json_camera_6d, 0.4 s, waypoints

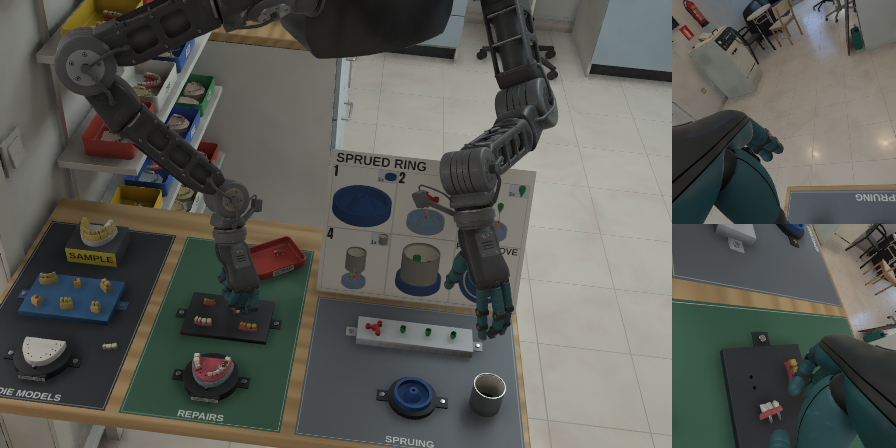R -206 155 1554, -34 70 62, 55 69 -48, 23, tips 16 20 106, 17 73 108, 6 44 74, -10 40 66. L 214 135 1257, -11 78 62, -39 -60 69, 96, tips 15 12 123, 21 -106 124, 4 -106 125, -13 -107 122. Camera 2053, 6 -77 -63
{"right": {"position": [-0.206, 0.155, 1.554], "rotation": [0.765, -0.180, 0.618, 0.547, 0.688, -0.477], "gripper": 0.023, "thumb": [0.016, 0.020, 0.106], "index": [0.017, 0.073, 0.108], "middle": [0.006, 0.044, 0.074], "ring": [-0.010, 0.040, 0.066]}, "left": {"position": [0.214, 0.135, 1.257], "rotation": [-0.913, 0.164, -0.375, -0.393, -0.605, 0.693], "gripper": 0.096, "thumb": [0.015, 0.012, 0.123], "index": [0.021, -0.106, 0.124], "middle": [0.004, -0.106, 0.125], "ring": [-0.013, -0.107, 0.122]}}

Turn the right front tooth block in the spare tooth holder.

{"right": {"position": [-0.208, 0.156, 1.554], "rotation": [0.443, -0.470, 0.763, 0.828, 0.542, -0.147], "gripper": 0.023, "thumb": [0.016, 0.020, 0.106], "index": [0.017, 0.073, 0.108], "middle": [0.006, 0.044, 0.073], "ring": [-0.010, 0.040, 0.066]}, "left": {"position": [0.214, 0.135, 1.257], "rotation": [-0.912, 0.164, -0.376, -0.394, -0.605, 0.692], "gripper": 0.096, "thumb": [0.015, 0.012, 0.123], "index": [0.021, -0.106, 0.124], "middle": [0.004, -0.106, 0.125], "ring": [-0.013, -0.107, 0.122]}}
